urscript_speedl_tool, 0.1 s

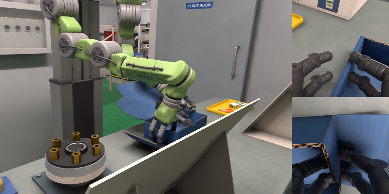R 66 368 755, -19 97 18, -65 1 -76, 0, tips 18 -10 144, 18 3 142, -18 5 143, -18 -7 143. L 207 319 950, 79 60 -13, -20 6 -98, 26, tips 19 22 147, 18 -20 147, -18 -20 147, -18 21 147. Base. Camera 1269, 1 27 96, 100 -5 0

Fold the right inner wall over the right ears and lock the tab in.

speedl(in_tool([0.000, 0.000, 0.000, 0.00, 0.00, 0.00]), a=5) # right
rq_move(255) # right
set_thumb([0.000, 0.000, 0.000]) # right
set_index([0.000, 0.000, 0.000]) # right
set_middle([0.000, 0.000, 0.000]) # right
set_ring([0.000, 0.000, 0.000]) # right
speedl(in_tool([0.012, -0.002, 0.005, -0.16, 0.09, 0.28]), a=5) # left
rq_move(206) # left
set_thumb([-0.009, -0.009, -0.005]) # left
set_index([0.000, 0.000, 0.000]) # left
set_middle([0.000, 0.000, 0.000]) # left
set_ring([0.000, -0.013, 0.002]) # left
set_base([0.000, 0.000, 0.00])
